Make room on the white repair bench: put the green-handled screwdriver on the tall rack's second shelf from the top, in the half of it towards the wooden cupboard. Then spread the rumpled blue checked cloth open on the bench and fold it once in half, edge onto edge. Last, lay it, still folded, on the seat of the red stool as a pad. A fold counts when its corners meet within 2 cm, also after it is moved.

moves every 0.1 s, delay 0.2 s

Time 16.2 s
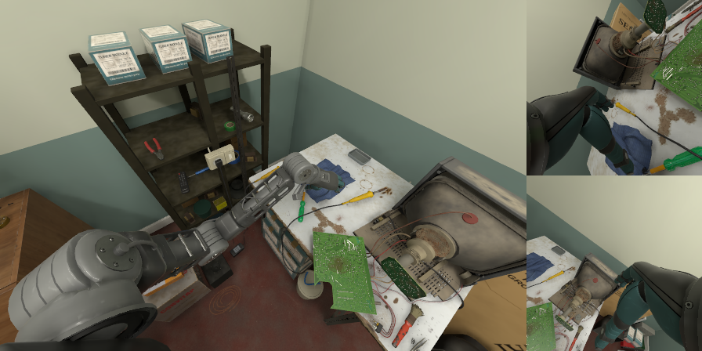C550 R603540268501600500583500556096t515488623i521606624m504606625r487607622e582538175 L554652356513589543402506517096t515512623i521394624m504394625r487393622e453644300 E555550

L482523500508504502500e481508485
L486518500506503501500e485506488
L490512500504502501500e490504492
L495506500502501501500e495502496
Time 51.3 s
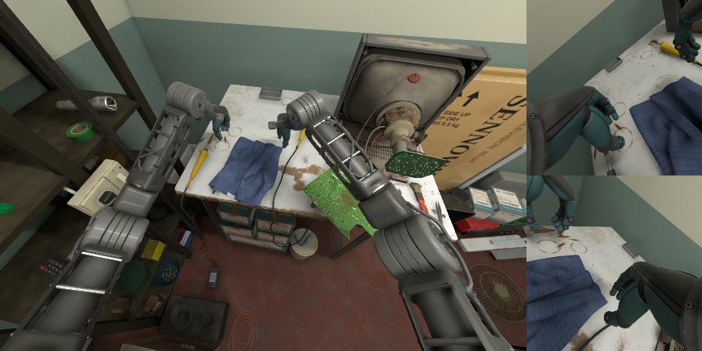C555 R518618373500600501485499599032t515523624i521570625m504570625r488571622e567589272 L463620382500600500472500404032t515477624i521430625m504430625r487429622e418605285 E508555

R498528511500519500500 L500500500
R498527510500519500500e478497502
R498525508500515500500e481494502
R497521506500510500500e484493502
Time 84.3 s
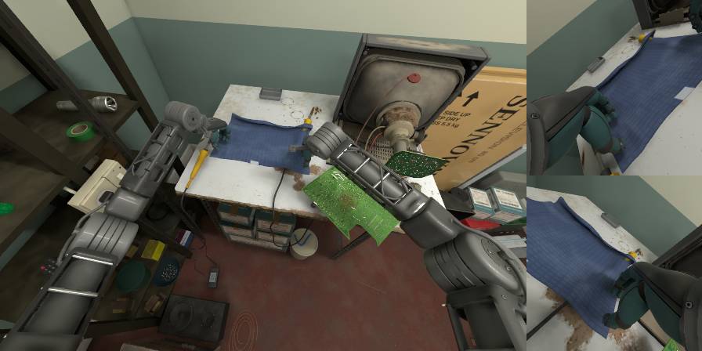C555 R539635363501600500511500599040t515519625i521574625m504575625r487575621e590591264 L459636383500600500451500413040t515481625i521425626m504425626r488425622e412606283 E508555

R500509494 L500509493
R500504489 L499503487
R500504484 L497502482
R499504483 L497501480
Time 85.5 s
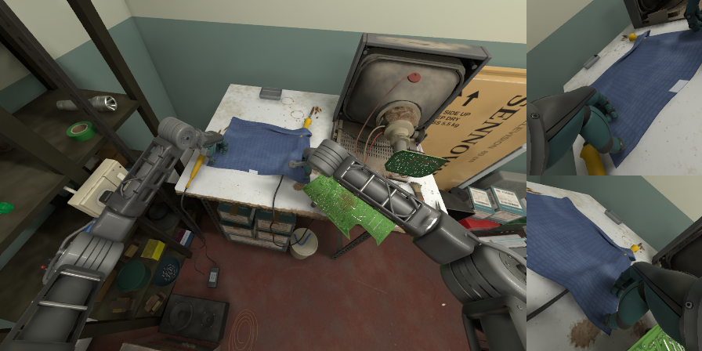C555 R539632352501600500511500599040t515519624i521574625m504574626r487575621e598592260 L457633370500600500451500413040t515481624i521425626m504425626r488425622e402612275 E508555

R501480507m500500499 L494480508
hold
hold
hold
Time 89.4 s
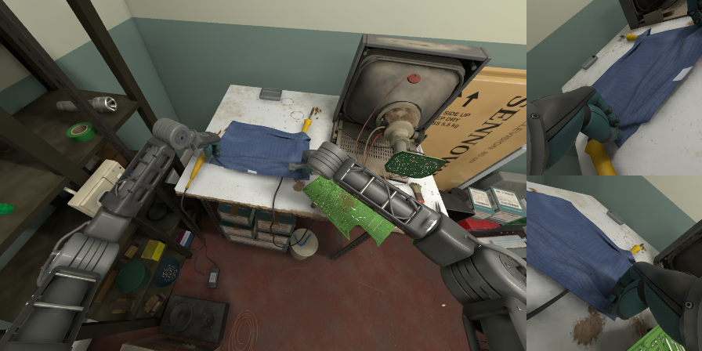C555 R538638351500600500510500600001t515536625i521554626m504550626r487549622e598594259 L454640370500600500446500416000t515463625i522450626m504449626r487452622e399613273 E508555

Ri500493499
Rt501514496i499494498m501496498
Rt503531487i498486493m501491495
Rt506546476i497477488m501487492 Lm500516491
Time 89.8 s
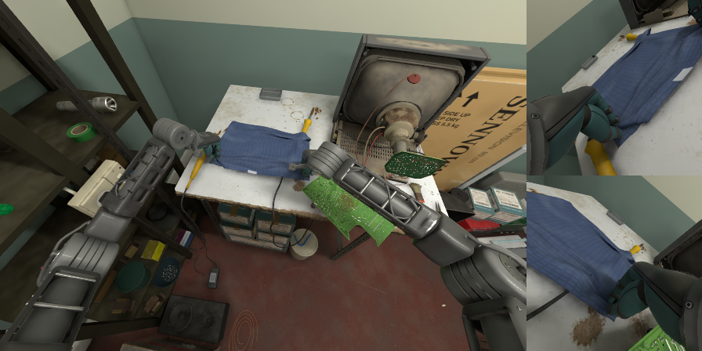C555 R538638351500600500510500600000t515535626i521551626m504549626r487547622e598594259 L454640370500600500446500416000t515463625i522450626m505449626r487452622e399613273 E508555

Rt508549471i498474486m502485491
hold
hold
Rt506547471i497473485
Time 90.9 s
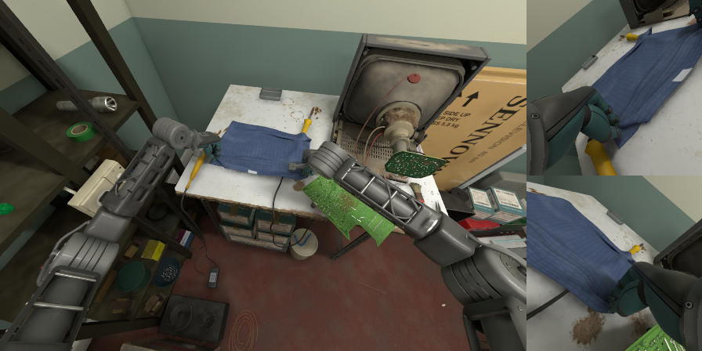C555 R539635351500600500510500600000t516540625i521553626m503546625r487547622e598592260 L454636370500600500448500415000t515463625i522450626m505449626r487453622e400611275 E508555

R503458504501501499500 L505456500501495499500t504463482i496523489
R502459499502501499500 L503457496502496499500t504463481i496524488m500513493
R500459496503501499500 L501458494502497500500t504462480m502513493
R500458494503501500500 L500457493503498500500t505461479i496525487
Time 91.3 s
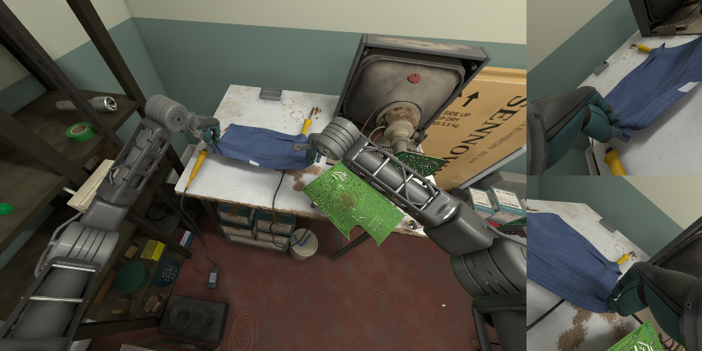C555 R540618353501600501512499599000t516540625i521553626m503546625r487547622e598584261 L457618370500600501455501411000t515462625i522449626m503450626r487453622e401605279 E508555

R499457492503500500500 L499457491504499499500t505460479m501513493
R499458490504500499500e504481500 L498458489504500499500t505460478
R498458489504500499500e503480500 L497459488504500499500i496527486
R498459490504500499500e502482500 L498458489504500499500t505459477
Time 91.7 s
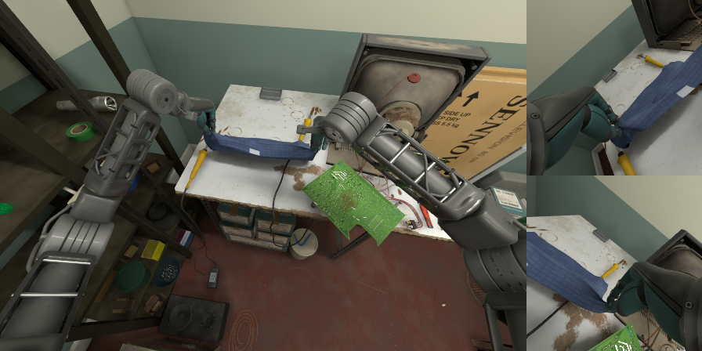C555 R540600350501600506513494599000t516540625i521553626m503546625r487547622e599577262 L457600367501600506457506410000t515461625i522448626m504452626r487453622e400600281 E508555

R498458490505500499500e503483499 L498458489504500499500t505458476i496528485m500513492
R498459489505500499500 L498459489505500499500t505458475
R499463488504500499500 L498463488505500499500t506457475i495529485m500514492
R499467488504500499500 L499467488504500499500t506457474i496529484
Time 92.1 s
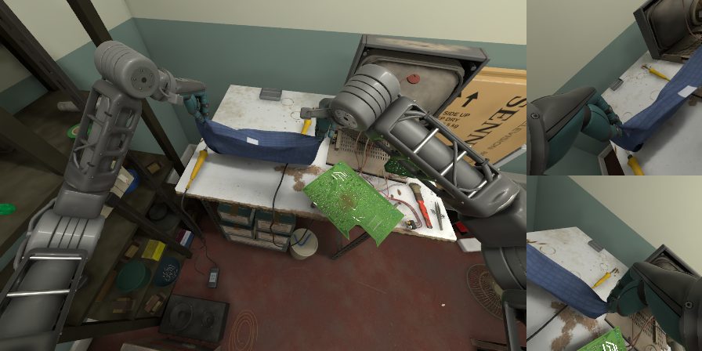C555 R539583346503599513513487598000t516540625i521553626m503546625r487547622e601570261 L456583363502599512457512410000t515461625i522448626m504452626r487453622e399595283 E508555

R499469488505500499500 L499470488504500499500t507456473i496530484
R499472489504500499500 L499472488504500499500t507455472m501514491
R499482492 L499482492503500500500i495530483m501514491
R499493497501500500500
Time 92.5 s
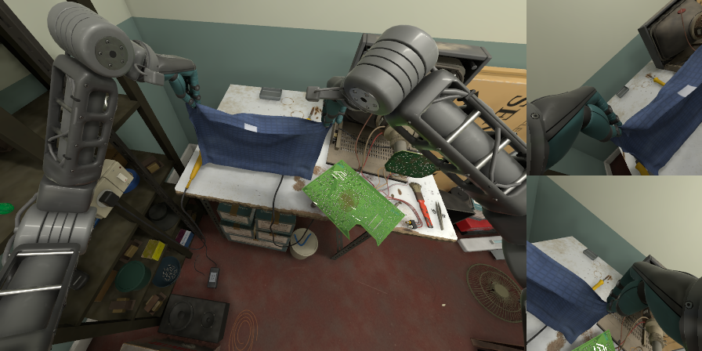C555 R538569341504598519512480597000t516540625i521553626m503546625r487547622e601565261 L455569359504598519458519411000t515460625i522449626m504452626r487453622e399590284 E508555

L500500500
hold
R500501500
hold
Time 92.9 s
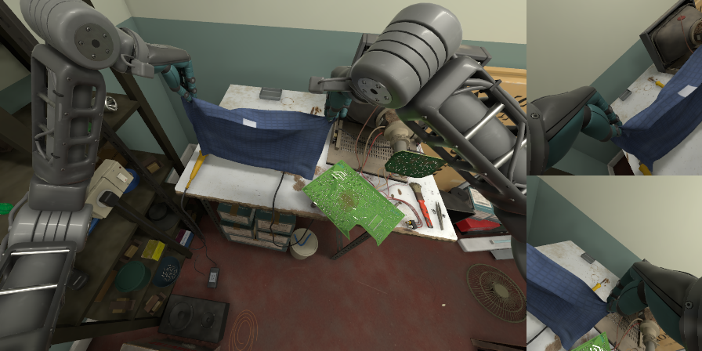C555 R538566340505598521512479597000t516540625i521553626m503546625r487547622e601565261 L455566357504598520458520412000t515460625i522449626m504452626r487453622e398590284 E508555

hold
R500501500
hold
hold
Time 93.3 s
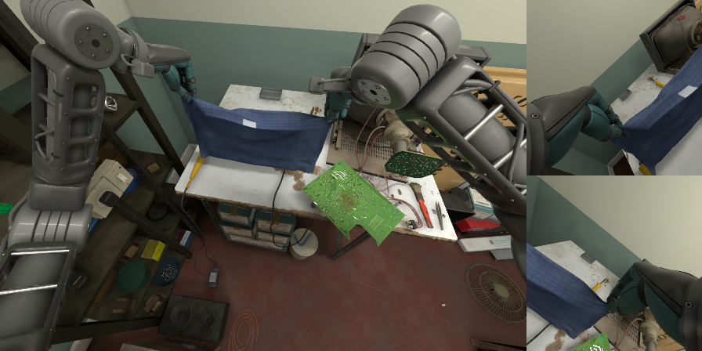C555 R538566340505598520512479597000t516540625i521553626m503546625r487547622e601565261 L455566357504598520458520412000t515460625i522449626m504452626r487453622e399590284 E508555

hold
hold
hold
hold
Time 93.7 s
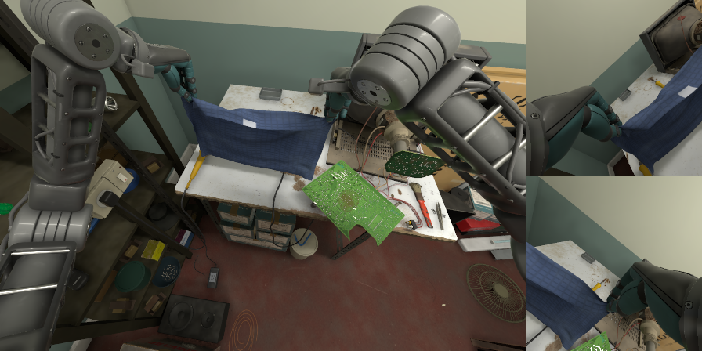C555 R538566340505598520512479597000t516540625i521553626m503546625r487547622e601565261 L455566357504598520458520412000t515460625i522449626m504452626r487453622e399590284 E508555

hold
hold
hold
hold
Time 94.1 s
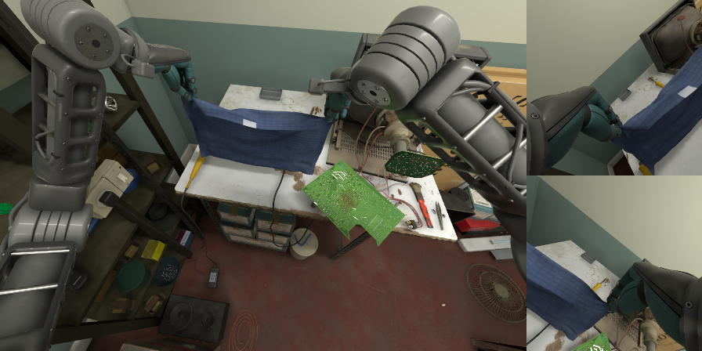C555 R538566340505598520512479597000t516540625i521553626m503546625r487547622e601565261 L455566357504598520458520412000t515460625i522449626m504452626r487453622e399590284 E508555

hold
hold
hold
hold
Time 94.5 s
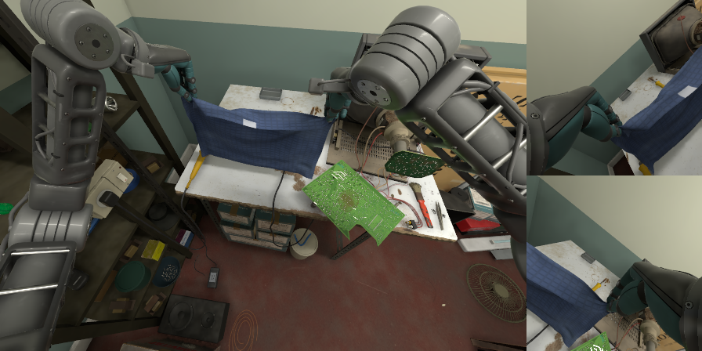C555 R538566340505598520512479597000t516540625i521553626m503546625r487547622e601565261 L455566357504598520458520412000t515460625i522449626m504452626r487453622e399590284 E508555

hold
hold
hold
R500501500 L500502500
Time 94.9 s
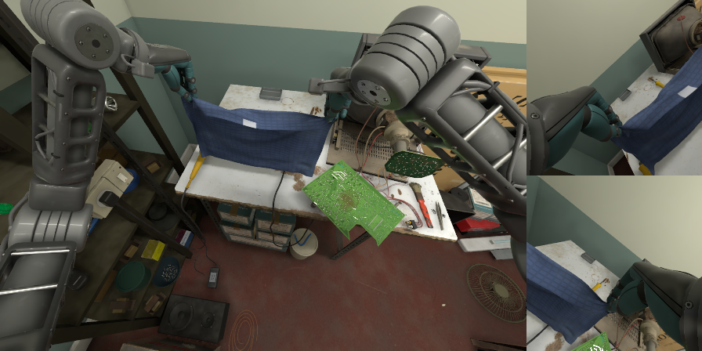C555 R538566340505598520512479597000t516540625i521553626m503546625r487547622e601565261 L455566357504598520458520412000t515460625i522449626m504452626r487453622e399590284 E508555

R501507501 L501513501
R502513502 L502526503
R503517503 L503534504
R503518505501500500500e505507497 L504533506501500499500
R504519513503500499500e505508497 L504530514503500499500
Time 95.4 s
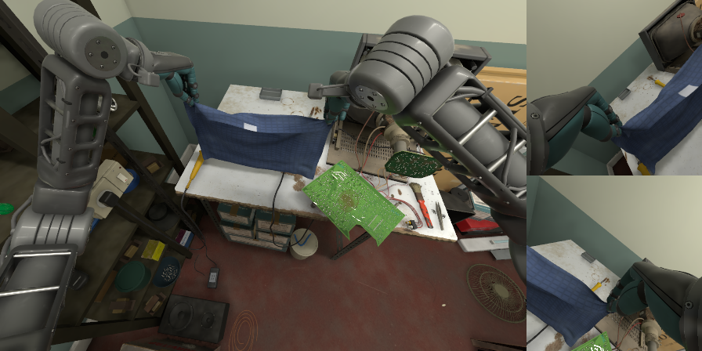C555 R539570341505598521512479597000t516540625i521553626m503546625r487547622e602567260 L456573358504598520458520412000t515460625i522449626m504452626r487453622e397595282 E508555

R506520522506500499500e502509499 L505527522506500499500
R506522529507500499500 L506524529507500499500e502512497
R507521533508500499500 L506521531508500498500
R506521534508500499500 L506520533508500498500
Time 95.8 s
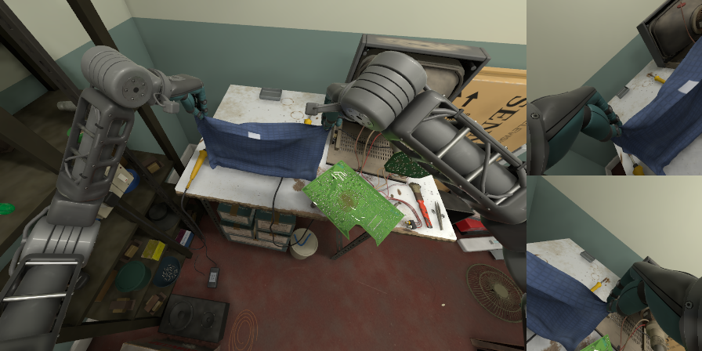C555 R541579349506596527512473595000t516540625i521553626m503546625r487547622e603571260 L458586366505596527458526413000t515460625i522449626m504452626r487453622e397601279 E508555

R506525534508500498500 L507524533508500499500
R506525534507500499500 L506525532507500499500
R507527534506500499500 L506526532506500499500
R506528535506500499500 L506525532506500499500
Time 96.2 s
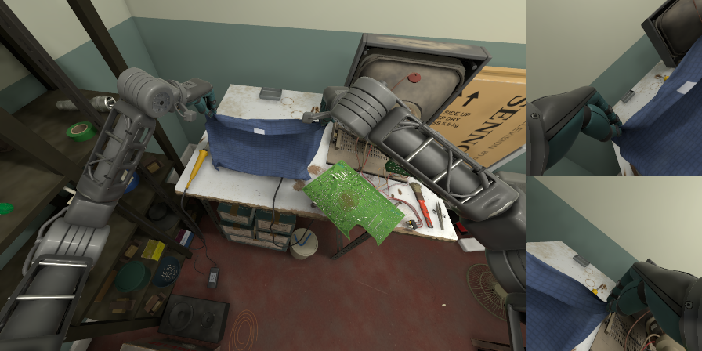C555 R544587362508593536511464592000t516540625i521553626m503546625r487547622e601576261 L460594378507593536458535416000t515460625i522448626m504452626r487453622e401604279 E508555

R506529535507500499500e488511506 L507525532506500499500
R506528534507500499500 L506526532506500499500
R507528533506500499500 L506527532506500499500
R506529533505500499500 L506527531506500499500
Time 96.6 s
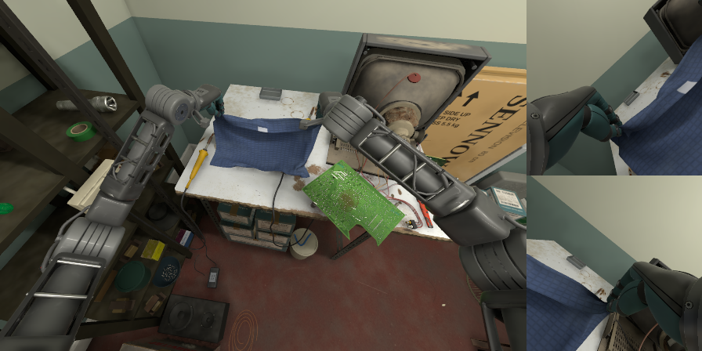C555 R547600378510589544510455589000t516540625i521553626m503546625r487547622e596582263 L464606394509590543459543420000t515460625i522448626m504452626r487453622e407607281 E508555

R505529528 L505525527
R501523507497500501500 L501520510496500500500
R497518484489500503500 L498514491489500502500
R495512471485500503500 L496510479485500503500
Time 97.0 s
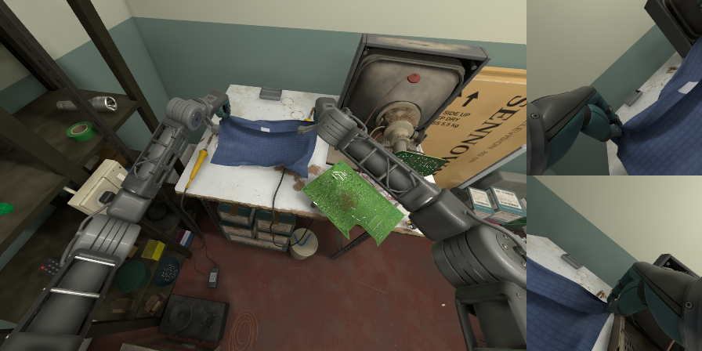C555 R549610388511588547510452587000t516540625i521553626m503546625r487547622e589586266 L466616404509588547459547422000t515460625i522448626m504451626r487453622e414607283 E508555

R494512468484500503500e510494497 L496509477484500503500
R495511469484500503500e509495497 L495508478484500503500
R495509471485500503500 L496507480485500503500
R496506481490500502500 L498505486490500502500
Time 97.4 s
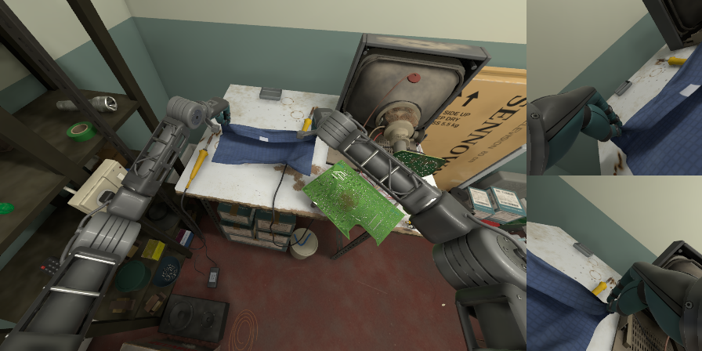C555 R547616377506596529512471595000t516540625i521553626m503546625r487547622e593585264 L464620395506596528458528414000t515460625i522449626m504452626r487453622e412605283 E508555

R498503492
hold
R500500501499500500500
hold
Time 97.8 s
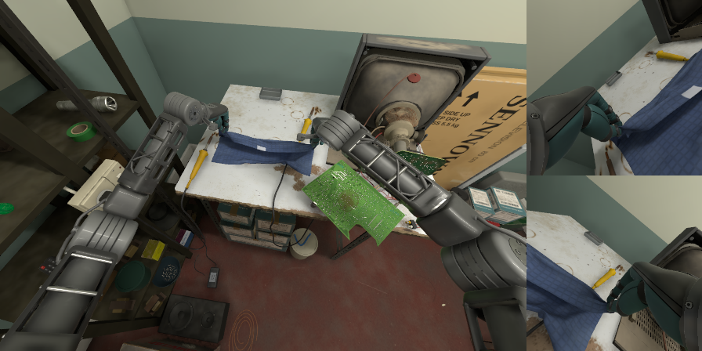C555 R545618370504598518512482598000t516540625i521553626m503547625r487547622e594585264 L463622390503598517457517411000t515460625i522449626m504452626r487453622e412604284 E508555

hold
hold
hold
R500499500
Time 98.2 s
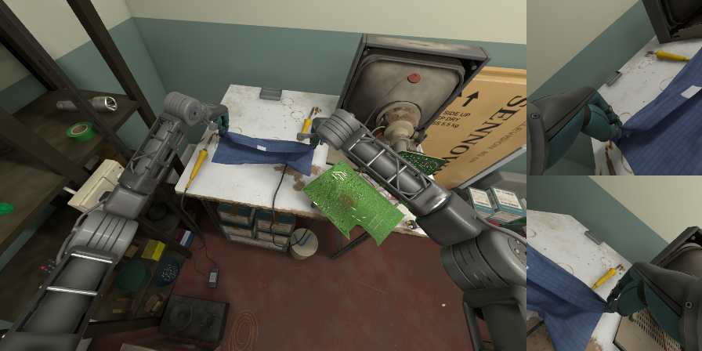C555 R545618370504599517513483598000t516540625i521553626m503547625r487547622e594585264 L463622390503598517457517411000t515460625i522449626m504452626r487453622e412604283 E508555

hold
hold
hold
hold
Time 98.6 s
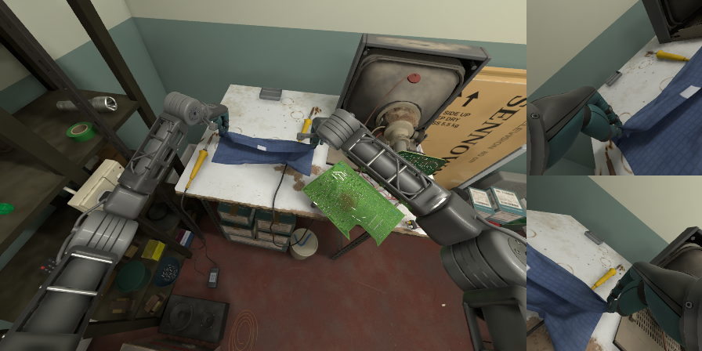C555 R545618370504598517512483598000t516540625i521553626m503547625r487547622e594585264 L463622390503598517457517411000t515460625i522449626m504452626r487453622e412604284 E508555

R497503491495500501500 L495502492495500501500
R493507482490500502500 L491504484490501502500
R491509477487500502500 L489505479487502502500
R490510477487500502500 L489506479487502503500
R491509478487500502500 L490506479487502503500
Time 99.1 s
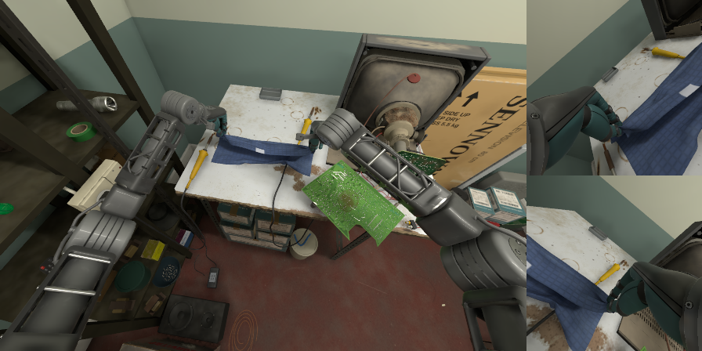C555 R543621364502600506513494599000t516540625i521553626m503547625r487547622e594585264 L460624384501600506456506411000t515460625i522449626m504452626r487453622e410604283 E508555

R492508479488500502500 L491505481488502502500
R495505486492500502500 L494503488492501501500
L497501495496500501500
hold
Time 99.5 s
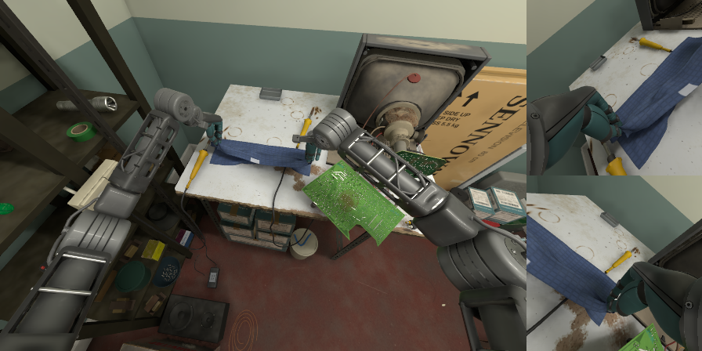C555 R539624355499600490513510599000t516540625i521553626m503547625r487547622e593586264 L456626376498600491454491412000t515460625i522449626m504452626r487453622e408603283 E508555

hold
hold
hold
hold
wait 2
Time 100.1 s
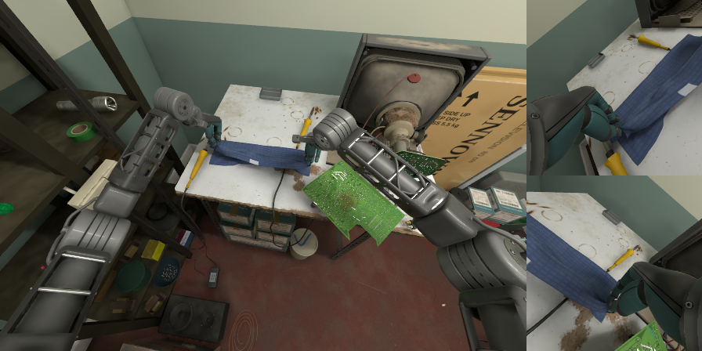C555 R539624355498599490513510599000t516540625i521553626m503547625r487547622e593586264 L456626376498599489454490412000t515460625i522449626m504452626r487453622e409603283 E508555

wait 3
R500507500 L499507499500501500500
R500515500 L499514499500502500500
R499519499e500505499 L499518498500503500500
R499518499 L499518497
R500516500501500500500 L499517498501502499500
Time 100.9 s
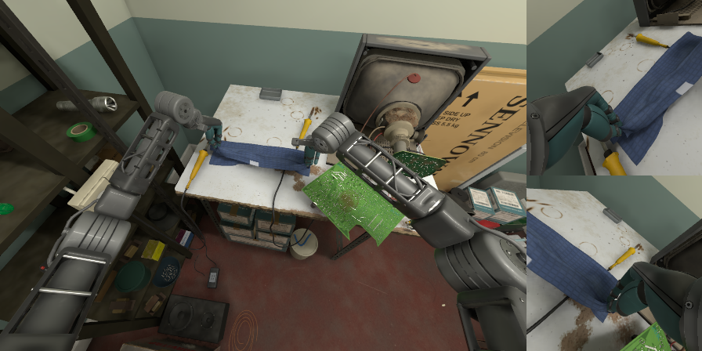C555 R539629355498599490513510599000t516540625i521553626m503547625r487547622e593588264 L456630376498599490452490413000t515460625i522449626m504452626r487453622e408605282 E508555

R500516501502500499500 L500516499502502499500
R500513502504499499500 L501513500504502499500
R500510504506499499500 L502510500506502499500
R501508505507499499500 L503508501507501498500
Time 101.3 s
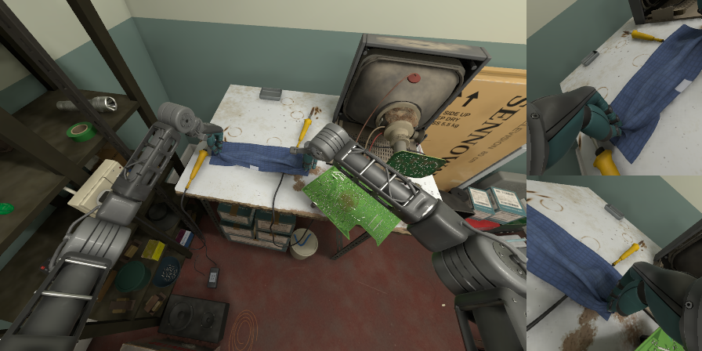C555 R539635355499600493512507599000t516540625i521553626m503547625r487547622e593591263 L456636375498600493449493414000t515460625i522449626m504451626r487453622e407608280 E508555

R500508504507499499500 L503508501507501498500
R500506502505499499500 L502505501
R500503501
hold
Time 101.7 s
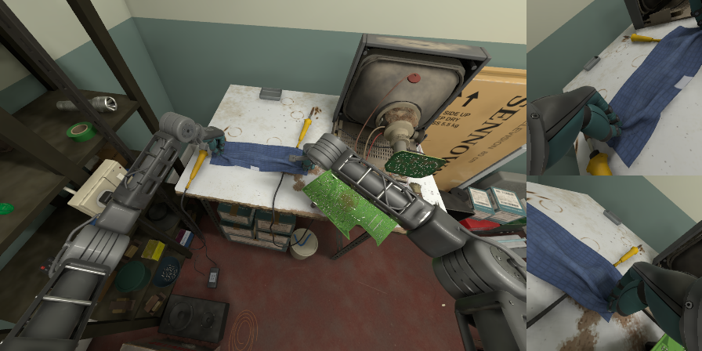C555 R539637357501600502511498599000t516540625i521553626m503546625r487547622e595593261 L457639376501600501448501415000t515460624i522449626m504452626r487453622e405612277 E508555

L500502499500500500500
hold
hold
R501503499500500500500t506545472 Lt507456473i495529484
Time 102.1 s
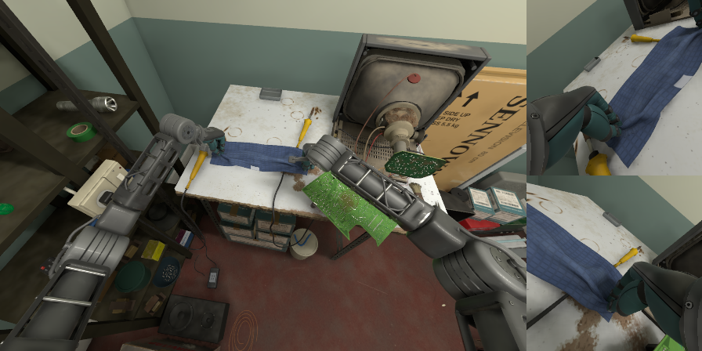C555 R539637358501600502511498599000t516540625i521553626m503546625r487547622e595593261 L457639376501600502448502415000t515460624i522449626m504452626r487453622e405612277 E508555

Rt504533482i498480490m502495495r500505501 L499501498500501500500t504470484i497518491m501504496r499493501
R501502498500499500500t501507495i499499497m500511500r499515501 Lt501498496i499495498m500487499r499483501
Rt499487499i500513499m500517500r499518500 L498502497500502500500t500520500i499480500m500476500r499475500
R500502499501499500500t499483500i500516500m500515500r501513500 Lt501525501i499477499m500478500r500482499
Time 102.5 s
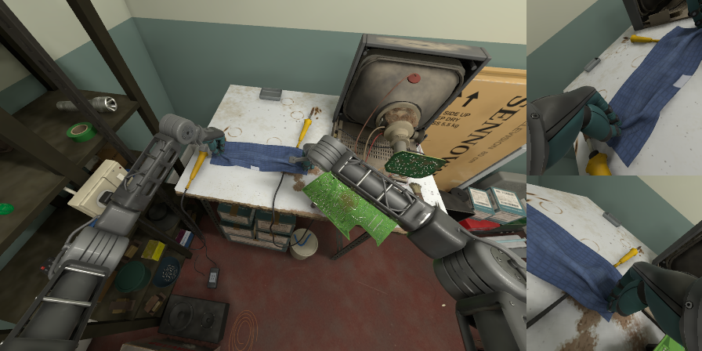C555 R539637357501600503510497599000t516541624i521555626m504550625r487552622e595593261 L457639376501600502447502415000t514458623i521447626m504448625r487446623e404612276 E508555

R500501499501499500500t499480501i500515499m501516500r501509499 L499500498500502499500t500525502i499478499m500481500r501490499
Rt500486501i500507500m501508501 L499500498t500510500i499485498m500493500r501494499
R500500499500499500500t500490501m500503501 L499500498500501500500t500502500i500496500
R500500499501499500500t500494500i500498500 L499500498500501500500t500499500i501502501
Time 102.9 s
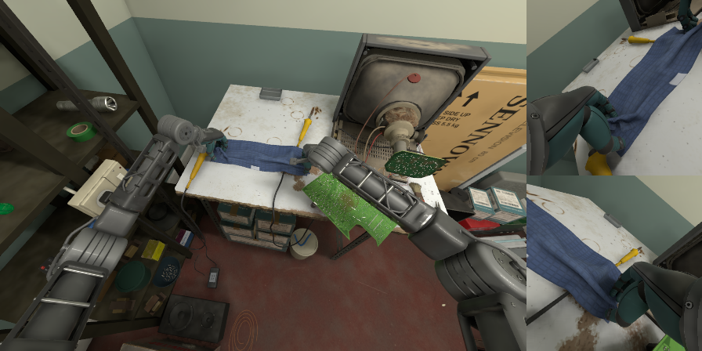C555 R540638357501600503509496600031t515524624i521570625m504569625r488567621e596593260 L456639375502600502445503417045t515483624i520422624m504424625r487427622e403612276 E508555

R500500499501499500500t501510498i500497499m500498499r500498500 L499500498501502500500m500501500
R500501499501499500500t502526494i499491498m500495498 Li500503500
Rt504538487i499484495m500492496 L499500498500501500500i500502500
R500500500501499500500t504537483i499481493m500490496r500499500 L499500499500501500500
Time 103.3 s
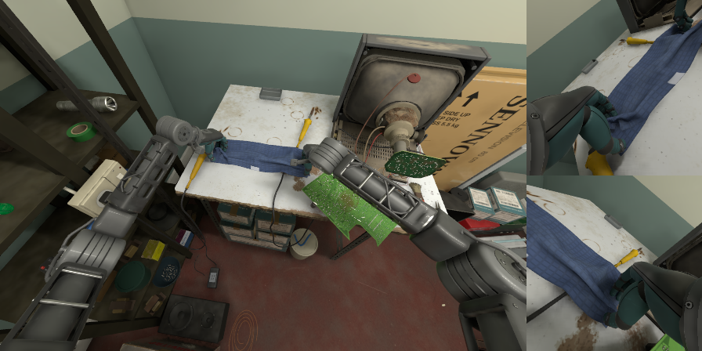C555 R539638357501600505507495600022t516530622i521567624m504567625r488567621e596593260 L456640374502600503443503418042t515482624i521424625m504424625r487425621e403613275 E508555

Rt502519492i500488496m500493498r500497500 L499500499
R500500500500499500500t500507498i500492498m500498500r500496500 L499500499500501500500
Rt500499502i500494499m500501502r500496500
Rt499494504i500496500m500502502r500496500
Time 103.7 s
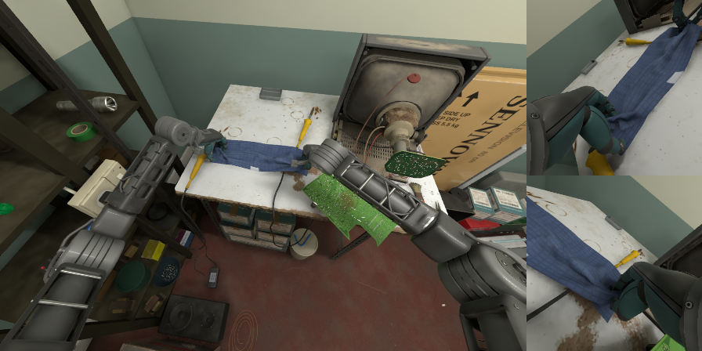C555 R539638357501600505506495600000t517550617i521563624m504558622r488564621e597593260 L456639374502600503442503418042t515482624i521425625m504425625r487425621e402613275 E508555

Rt499492504i500497500r500497500
Rt499492503i500499500m500501501r500497500
Rt499494502
Rt499495502i500502501m500501501r500498500
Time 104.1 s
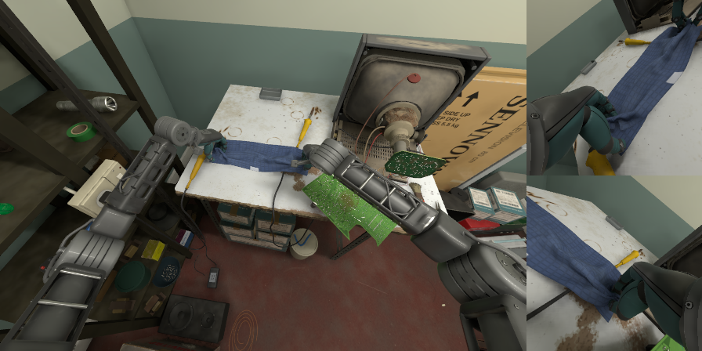C555 R539638357501600505506495600003t516543621i521560624m504560624r488560621e597593260 L456639374502600503442503419042t515482624i521425625m504425625r487425621e402613275 E508555

Rt500496502
Rt500496502i500502501
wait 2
R500499499r500499500 L500499500
R500498499 L500498500
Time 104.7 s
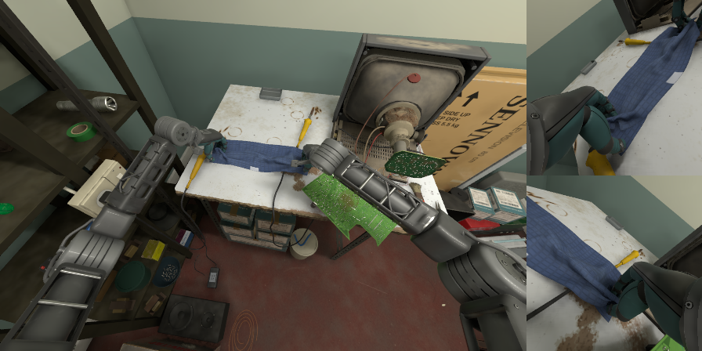C555 R539638357501600505506495600011t515536624i521563625m504561625r488558621e597593260 L456639374502600503442503419042t515482624i521425625m504425625r487425621e402613275 E508555

R500497500 L500497500
R500496501 L500496500
R500492500 L501492500
R500487500 L501487501
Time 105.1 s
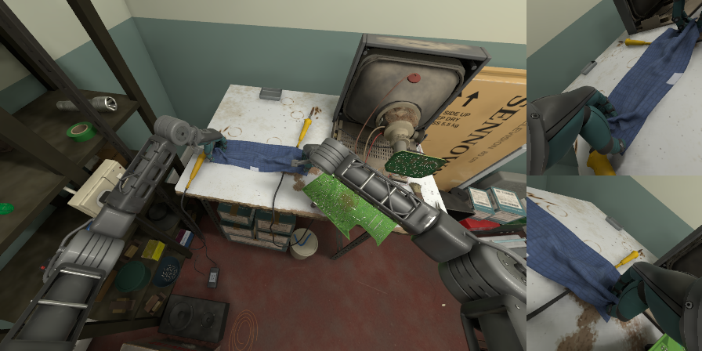C555 R539637357501600505506495600012t515535624i521563625m504561625r488557621e597593260 L456638374502600503442503419042t515482624i521425625m504425625r487425621e402612275 E508555

R502480503t500496500i500503500m500503500r500505501 L502481504500499500500
R504476507498502500500t500490500i500507500m500508500r500511501e497486506 L501477507499498500500
R508477512496504500500t500487500i500509500m500510500r500510500e493483509 L500476510498495501500
R509481515496504500500r500510499 L499480512498494502500
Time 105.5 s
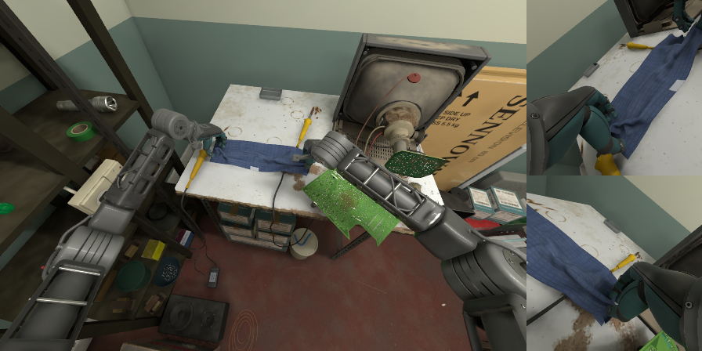C555 R540629358501600504507496600018t515532624i521566625m504564625r488562622e597590261 L456631375502600502443503418042t515482624i521425625m504425625r487425621e403609278 E508555

R506489510497503500500t500494500r500507499 L499488508498496501500
Rr500505500
Rm500501500
hold
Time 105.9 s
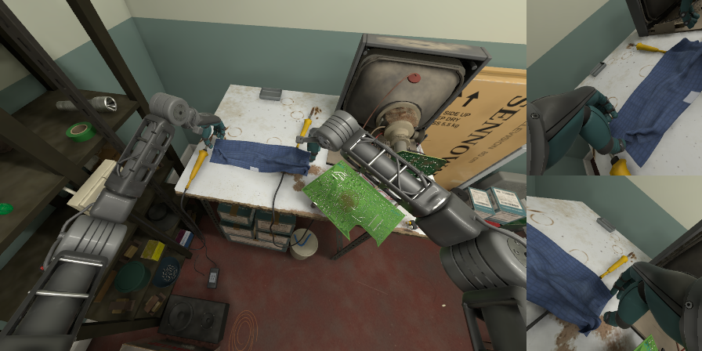C555 R543624362501600500511500599035t515522624i521572625m504572625r488572621e594585264 L456625378500600500448500415042t515482624i521425625m504425625r487425621e406605281 E508555

hold
R501500503 L500500503t500499500m500501500r500501500
R502501511 L501501512500496500500t500495500i500502500r500503500
R504501520500501500500 L503501522500492500500t501481496i500510498m500505499
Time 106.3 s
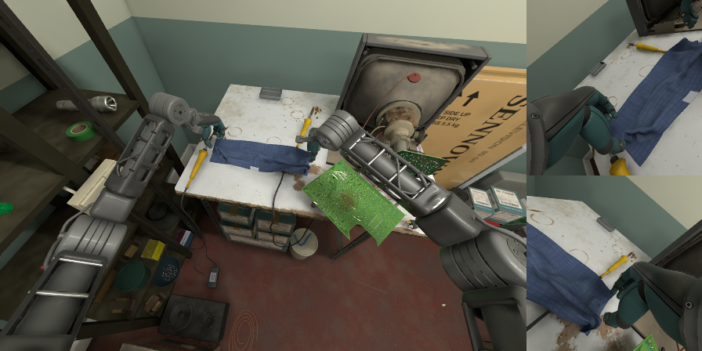C555 R543624362501600500511500599036t515521624i521572625m504572625r487573622e594585264 L456626378500600500448500415042t515482624i521425625m504425625r487425621e406605281 E508555

R506501525 L504500528500490500500t500492499i500504500m500502500
R506500527500502500500 L504500530501490500500t502479494i499512497m500508498
R505501526 L503501528501490500500t499509502i500496501m500500501
R504501524501502500500 L503502526500491500500t499511502
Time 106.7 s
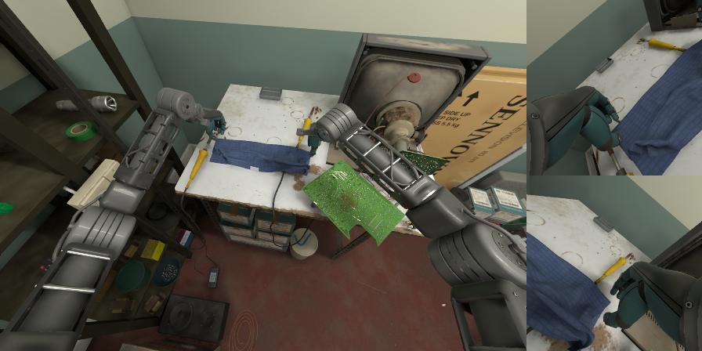C555 R545624371501600500513500599036t515521624i521572625m504572625r488573622e587584267 L457626388500600500459500409022t516468622i521432624m504429624r487427621e414600286 E508555

R503501515 L502501516
R502500506 L502500507501498501500
L500500500m500499500
hold
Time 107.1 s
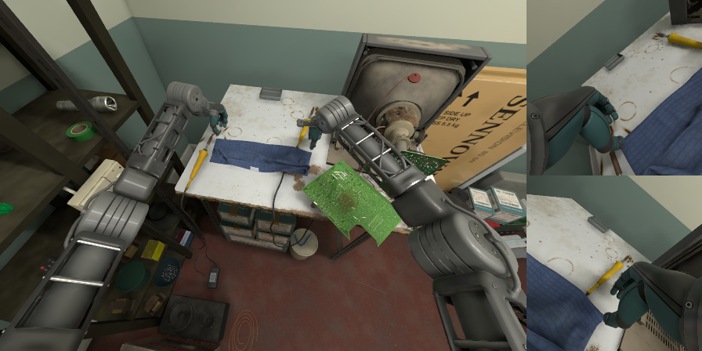C555 R546625378500600500515500599036t515521624i521572625m504572625r488573622e580583270 L458626396500600500466500406035t515478624i521428625m504428625r487427621e421595289 E508555

hold
hold
hold
hold
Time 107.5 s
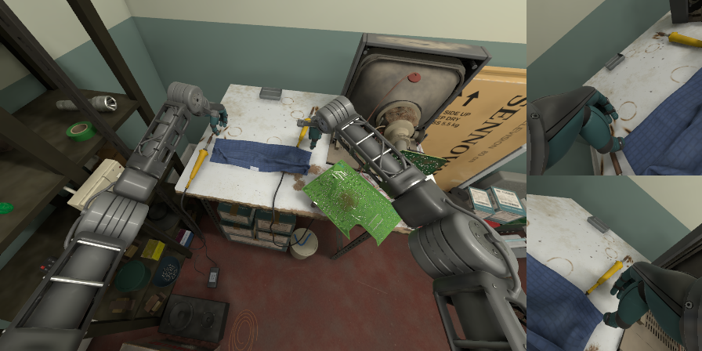C555 R546625378501600500515500599036t515521624i521572625m504572625r488573622e580583270 L458626395500600500467500406036t515479624i521428625m504428625r487427621e421595289 E508555

L500500499
hold
hold
hold
R494507495498508500500t500496500i500503500m500504500r500504500 L499507499498499500500t501496500i500502500m500502500r500504500
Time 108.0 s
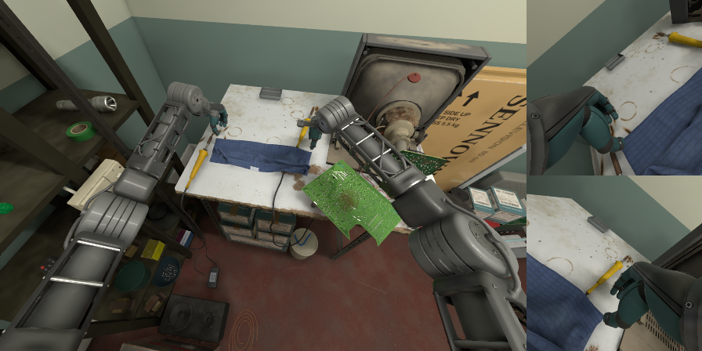C555 R546625377501600500515500599036t515521624i521572625m504572625r488573622e580583270 L458626395500600500467500406036t515479624i521428625m504428625r487427621e421595289 E508555

R489514490497515500500 L499514498497499500500t502482496i500509498m500506498
R487517489497515500500t500497500 L498518497497499501500t501494499i500503499m500502499
R492516492498511500500 L498517497t502480494i499511497m500507498
R496515495499506500500 L499515498t500501501i500500501m500500501
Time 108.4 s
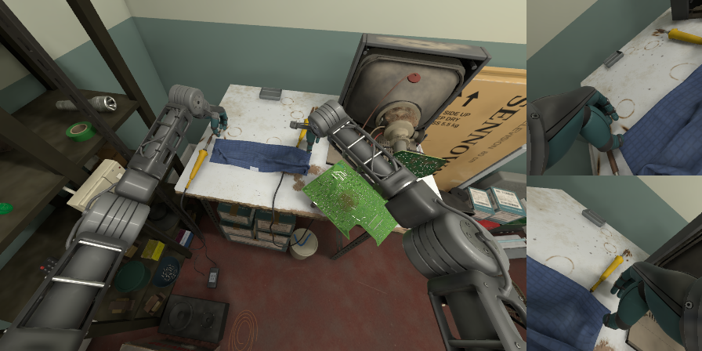C555 R543630374500600497531503595043t515518624i521575625m504576625r487576622e578585271 L457632394499600497468497405020t516468622i521433624m504431624r487431621e422596289 E508555

R499515498 L500514500t501488496i500507499m500504499
R500515499 L500515500t498514504i501494502m500498501
R500513500e500502499 L500514500
R500509500 L500508499i500494502
